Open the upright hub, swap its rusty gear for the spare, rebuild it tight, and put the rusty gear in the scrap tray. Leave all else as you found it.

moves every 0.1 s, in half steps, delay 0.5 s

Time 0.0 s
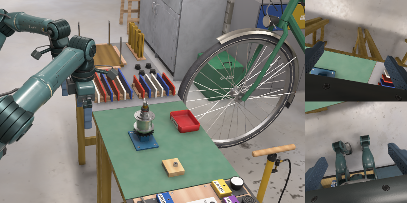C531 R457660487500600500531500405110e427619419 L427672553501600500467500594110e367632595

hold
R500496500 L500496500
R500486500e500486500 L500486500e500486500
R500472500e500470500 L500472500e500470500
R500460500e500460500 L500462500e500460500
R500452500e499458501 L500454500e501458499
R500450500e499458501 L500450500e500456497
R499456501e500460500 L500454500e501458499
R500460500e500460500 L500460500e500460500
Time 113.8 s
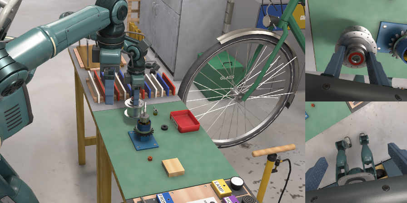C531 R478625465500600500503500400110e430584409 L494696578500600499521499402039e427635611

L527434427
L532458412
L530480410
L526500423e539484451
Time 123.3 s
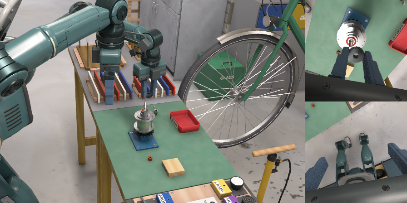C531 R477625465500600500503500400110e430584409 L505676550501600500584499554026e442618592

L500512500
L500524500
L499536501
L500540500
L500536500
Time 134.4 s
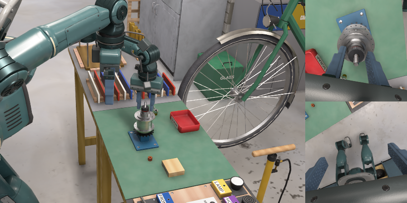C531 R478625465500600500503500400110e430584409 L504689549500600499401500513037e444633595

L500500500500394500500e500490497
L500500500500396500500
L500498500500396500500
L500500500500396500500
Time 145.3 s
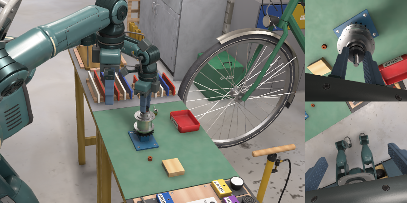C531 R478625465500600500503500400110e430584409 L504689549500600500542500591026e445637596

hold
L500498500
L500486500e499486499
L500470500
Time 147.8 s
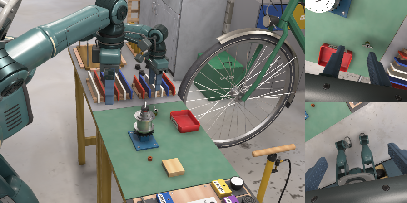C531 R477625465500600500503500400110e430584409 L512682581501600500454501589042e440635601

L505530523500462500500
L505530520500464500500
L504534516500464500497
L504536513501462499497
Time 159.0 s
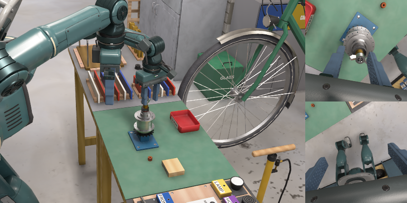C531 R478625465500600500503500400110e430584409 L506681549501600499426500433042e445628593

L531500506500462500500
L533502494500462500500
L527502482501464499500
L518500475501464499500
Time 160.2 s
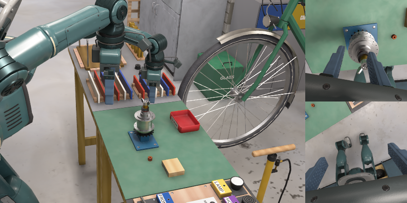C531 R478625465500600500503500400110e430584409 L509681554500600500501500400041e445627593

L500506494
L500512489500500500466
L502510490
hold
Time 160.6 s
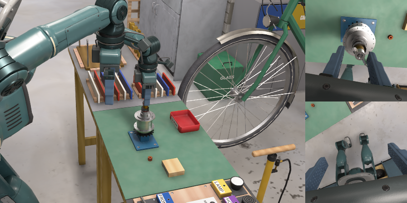C531 R478625465500600500503500400110e430584409 L503682551500600499518499402042e443626595

hold
hold
hold
L501498501500508500500
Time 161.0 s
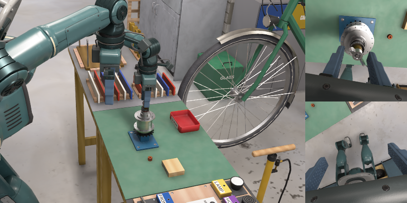C531 R478625465500600500503500400110e430584409 L503683549500600499518499402038e443627595

L501498501500546500500
L501498501501586499500
L501498501501604499500
L500498500501608499500
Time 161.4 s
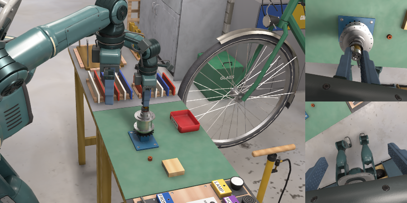C531 R477625465500600500503500400110e430584409 L504684549500600499518499402016e443627594

L500498500500610500500e497502503
L500498500500610500500
L500498500499610499500
L500498500499608499500
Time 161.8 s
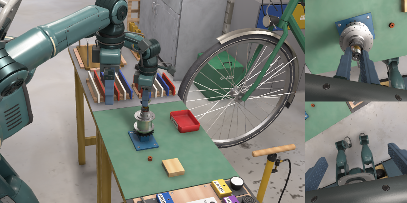C531 R478625465500600500503500400110e430584409 L504684549500600500475500403016e444628595

L500498500500608500500
L500498500501608499500
L500498500501608499500e500502500
L500498500500610500500
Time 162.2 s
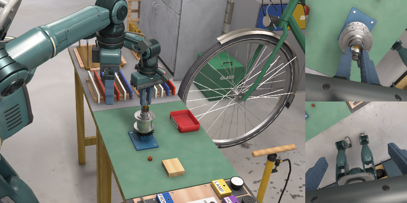C531 R478625465500600500503500400110e430584409 L504684549500600500412500452016e444630595

L500498500500610500500
L500498500500602500500
L500498500500566500500
hold
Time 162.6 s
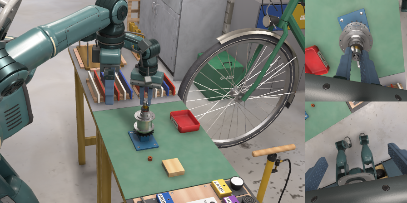C531 R478625465500600500503500400110e430584409 L504684549500600500405500531016e444632595

L500498500500506500500
hold
L500498500500504500524
hold
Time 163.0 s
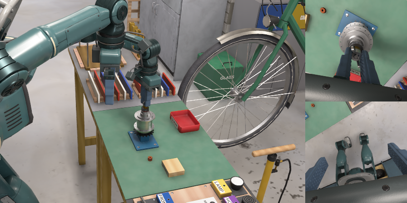C531 R478625465500600500503500400110e430584409 L504684549500600500451500587016e444633595

L500500500
hold
hold
hold
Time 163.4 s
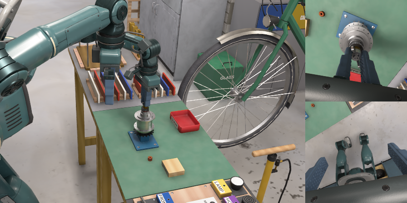C531 R478625465500600500503500400110e430584409 L504684549500600500455500589017e444634595

L500498500
L500486500
L501472499500498500500
L507460502500492500500e499474493
L515456505499484501500e506474486
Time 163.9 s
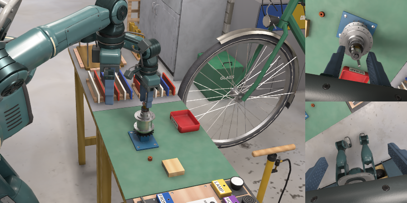C531 R478625465500600500503500400110e430584409 L504683549500600500456500590040e444634595

L528470506497474503500
L535490508498468504500
L535500505497466506500
L531500501496464504497
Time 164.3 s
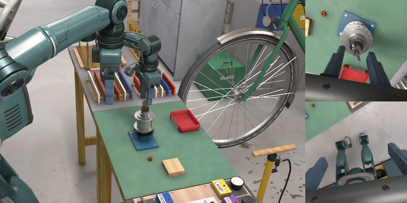C531 R478625465500600500503500400110e430584409 L504679549500600500455500589040e445632595

L528500498497464503500
L526500495497464503500
L520500492496464501500
L516500488496464501500
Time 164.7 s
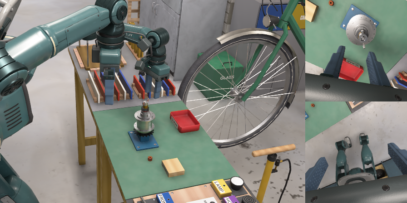C531 R478625465500600500503500400110e430583409 L510674551498600498438500578040e447629591

L512500483494464503500
L509500480494464503500
L505500479496464501500
L501500475496464501500
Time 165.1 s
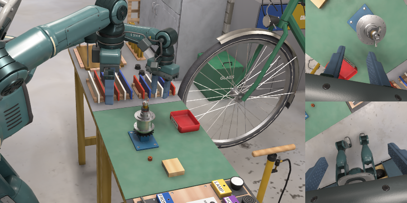C531 R478625465500600500503500400110e430583409 L516674550496600494419500558040e451629585

L498500472493464501497
L495500469493464501500
L491500467494464500500
L489500463494464500500
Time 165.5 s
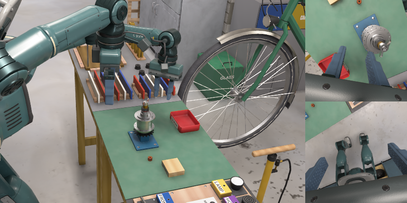C531 R478625465500600500503500400110e430583409 L518674546496599489406500534037e452630583

L487502463494464500500e493490507
L487504466494464500500
L488506467494464500500
L488510470493464498500
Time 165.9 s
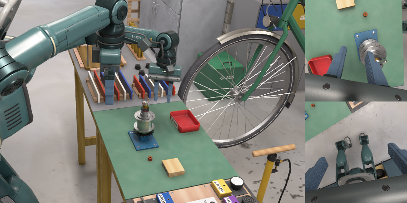C531 R478625465500600500503500400110e430583409 L518674540499599484400500507034e452630583

L491514473494464497500
L491516476494464497497
L492518477493464498500
L492520480494464497500
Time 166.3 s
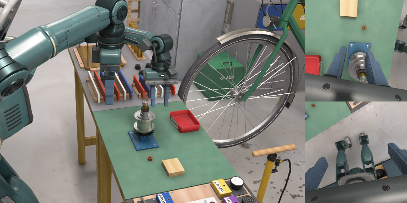C531 R478625465500600500503500400110e430584409 L515675532504598481402500480034e451629584

L493524481496462498500
L493526484496462498500
L495528486496464496500
L495530489496464496500
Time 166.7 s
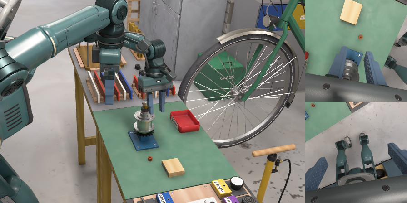C531 R478625465500600500503500400110e430584409 L513678526512597478411501454031e450629587

L495532491496464496500
L497536494496464496500
L499538496496464496500
L497538497496464496497
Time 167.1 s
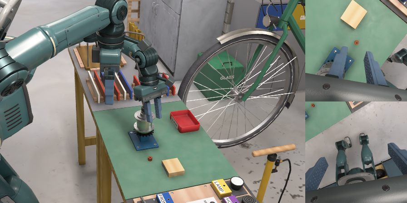C531 R478625465500600500503500400110e430584409 L511683522520596480428500431031e449630588

L499540499499464496500e506502492
L499542499499464496500e509500486
L500540500497462494500
L500542500497462494500
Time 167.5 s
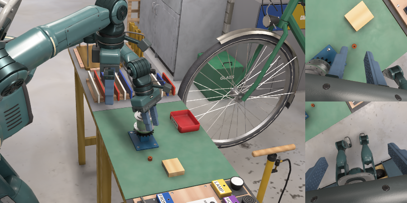C531 R477625465500600500503500400110e430584409 L511691520528594484449500414031e449631588

L500544500500462494500
L499544499500464494500
L499544499500464494500
L499546501500466494500
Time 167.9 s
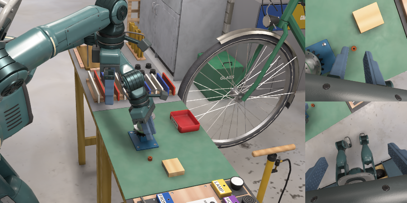C531 R478625465500600500503500400110e430584409 L511700520535593491474500403028e451632586

L500542503500478497500
L500534500500488500500
L501518499
hold
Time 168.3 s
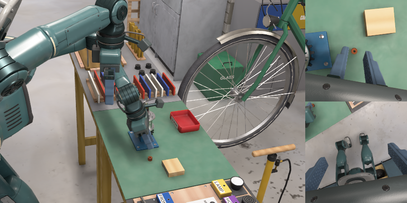C531 R478625465500600500503500400110e430584409 L511709520541591501503500400028e453635582

L500500500
hold
L499502501
L500510500
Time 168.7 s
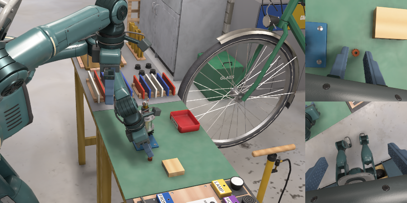C531 R478625465500600500503500400110e430584409 L511717520542591507518500402028e456640578

L499520499
L499526499
L500524500e503508494
L500514500e502498496
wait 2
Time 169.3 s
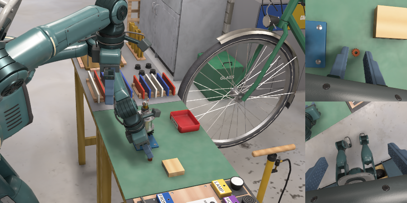C531 R477625465500600500503500400110e430584409 L511719520542591507518500402028e456641578

L500500500500500500479
hold
hold
hold
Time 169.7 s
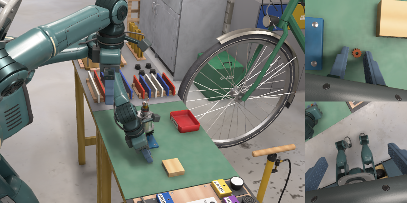C531 R478625465500600500503500400110e430584409 L511723520542591507518500402028e457642577

hold
hold
L500486500
L500470500
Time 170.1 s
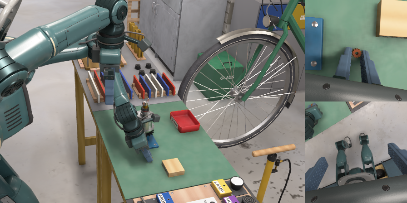C531 R478625465500600500503500400110e430584409 L511723520542591507518500402015e457642577

L500450500
L501432501
L504414504
L508406511
L516408529
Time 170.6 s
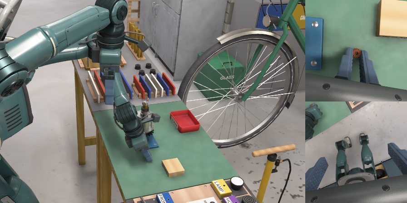C531 R478625465500600500503500400110e430584409 L511722520542591507517500402014e457642577

L527416546e475462529
L538438563500502500500e475474532
L548462576
L552482583
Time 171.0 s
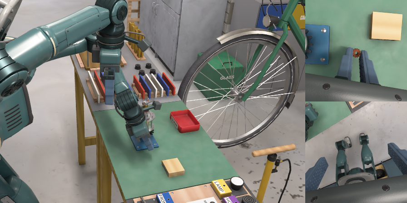C531 R478625465500600500503500400110e430584409 L511708520542590507517500402014e455635579

L553492587
L553498587500500497500
L555500589
L553502587501500499500
